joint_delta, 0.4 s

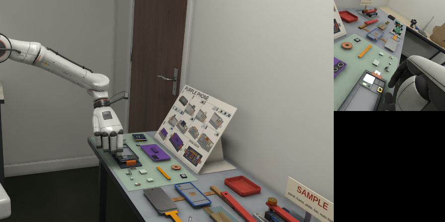R joints 2 13 105 -64 85 97, 570 -157 821, 10 -3 -99, -27 -96 0, 4, tips 24 48 155, 25 86 157, 9 61 105, -14 57 94, -30 55 84. Torso joints 308. Base. Camera -102 -1286 1395, 61 75 -28, 79 -61 8

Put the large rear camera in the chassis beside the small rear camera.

R500491486496522477499i500500500m500500500r500500500l500500500 B500500500
